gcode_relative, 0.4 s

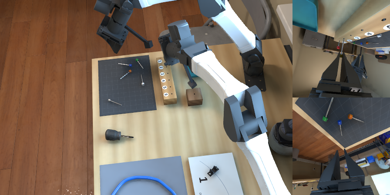R 564 -342 69, 45 -3 -89, 21 97 8, 18. L 378 -283 85, 40 -70 -59, 87 50 1, 9. Camera 364 576 1045, 7 -58 -81, -100 -4 -5

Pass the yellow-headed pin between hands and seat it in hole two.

T2 G91 G1 X0.7 Y-0.7 Z-7.5 A-0.1 B-0.4 C-0.2 S4.0
